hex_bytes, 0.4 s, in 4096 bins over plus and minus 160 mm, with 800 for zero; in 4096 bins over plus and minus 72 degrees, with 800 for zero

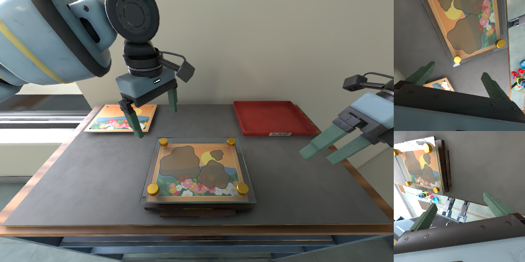R 259 238 173, -44 89 -10, 87 45 21, 110. L -100 228 280, -2 100 0, -56 -1 -83, 110. Base. Head 0 44. Camera 396, 0 69 72, 100 0 0

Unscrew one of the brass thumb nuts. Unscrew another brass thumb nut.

8A348E9317367946FB000800800800800800800000800800800800800
